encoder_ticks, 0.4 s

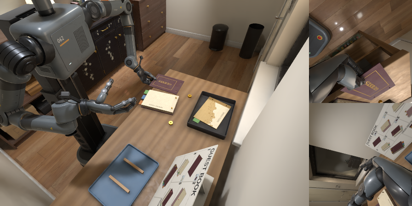R joints -33 22 8 134 -89 33 -127, 430 -171 364, 41 89 21, 87 -32 -38, 96, tips 17 -13 122, 29 106 123, 6 107 125, -18 107 121. L joints 26 81 -103 103 -66 -40 -29, 387 335 4, 98 -16 -8, 9 1 100, 0, tips 16 -38 123, 24 -52 125, 6 -53 124, -13 -41 65. Torso joints 742. Camera 716 -585 812, -24 64 -73, 95 30 -5
1674,2300,2135,3573,1031,2428,601,96,17,-13,122,29,106,123,6,107,125,-18,107,121,2347,2972,872,3217,1294,1587,1720,0,16,-38,123,24,-52,125,6,-53,124,-13,-41,65,742

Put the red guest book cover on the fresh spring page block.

1673,2300,2136,3574,1032,2428,599,96,17,-13,122,29,106,124,6,107,125,-18,107,121,2347,3006,874,3255,1287,1583,1717,0,23,-80,98,22,-25,111,6,-33,111,-13,-41,61,743
